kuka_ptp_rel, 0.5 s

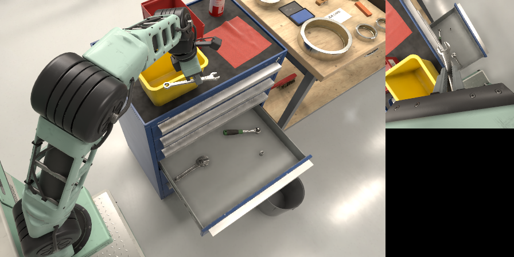R joints 5 25 36 97 -35 54 -114, 740 43 1166, 29 -11 -95, -34 -94 0, 13. Torso joints 749. Camera 403 -397 1853, 29 39 -88, 83 -55 3

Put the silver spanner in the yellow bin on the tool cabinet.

PTP_REL {A1 -9.15, A2 9.09, A3 4.45, A4 -11.46, A5 -4.57, A6 5.33, A7 -4.81}
GRIP(0.0)
